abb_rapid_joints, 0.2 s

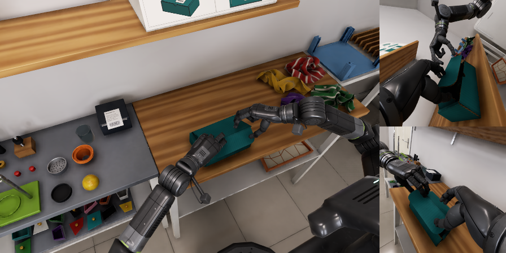R joints 74 51 -48 121 73 -60 36, 486 -91 147, 12 43 -89, 80 49 34, 49, tips 15 14 125, 24 78 125, 7 78 125, -10 40 66, -21 39 60. L joints 66 50 -56 120 80 -28 -24, 490 26 115, 48 -52 -70, -8 77 -63, 52, tips 15 -12 125, 24 -80 126, 6 -78 126, -10 -41 65, -21 -39 59. Torso joints 202. Base. Camera 135 305 833, 53 -27 -81, -44 -90 1
T_ROB_R: MoveAbsJ [74.4,51.5,-47.6,121.3,73.0,-60.0,36.5], vmax, fine, tool0;
T_ROB_R: g_MoveTo 48.7;
T_ROB_R: Set_thumb [15.1,14.3,124.6];
T_ROB_R: Set_index [23.5,77.9,125.4];
T_ROB_R: Set_middle [6.7,78.1,125.3];
T_ROB_R: Set_ring [-9.8,40.5,66.0];
T_ROB_R: Set_little [-21.0,39.3,59.6];
T_ROB_L: MoveAbsJ [66.5,49.6,-56.3,119.7,80.4,-27.7,-23.5], vmax, fine, tool0;
T_ROB_L: g_MoveTo 52.5;
T_ROB_L: Set_thumb [15.3,-11.8,124.7];
T_ROB_L: Set_index [23.8,-80.3,125.7];
T_ROB_L: Set_middle [6.0,-78.2,125.5];
T_ROB_L: Set_ring [-9.6,-40.7,64.7];
T_ROB_L: Set_little [-21.2,-39.4,58.5];
Set_torso [202.2];
Set_base [0.0,0.0,0.0];

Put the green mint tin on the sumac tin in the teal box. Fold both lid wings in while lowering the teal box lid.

T_ROB_R: MoveAbsJ [78.2,46.4,-50.2,116.8,74.2,-67.6,42.1], vmax, fine, tool0;
T_ROB_R: g_MoveTo 47.6;
T_ROB_R: Set_thumb [15.2,15.7,124.7];
T_ROB_R: Set_index [23.5,78.0,125.6];
T_ROB_R: Set_middle [7.0,78.4,125.5];
T_ROB_R: Set_ring [-9.8,40.5,66.1];
T_ROB_R: Set_little [-21.3,39.3,58.9];
T_ROB_L: MoveAbsJ [66.5,49.5,-56.3,119.6,80.4,-27.7,-23.5], vmax, fine, tool0;
T_ROB_L: g_MoveTo 49.2;
T_ROB_L: Set_thumb [15.4,-14.4,124.6];
T_ROB_L: Set_index [23.6,-77.9,125.6];
T_ROB_L: Set_middle [6.1,-77.9,125.5];
T_ROB_L: Set_ring [-9.6,-40.4,64.1];
T_ROB_L: Set_little [-20.5,-39.5,57.9];
Set_base [-0.2,0.0,0.0];
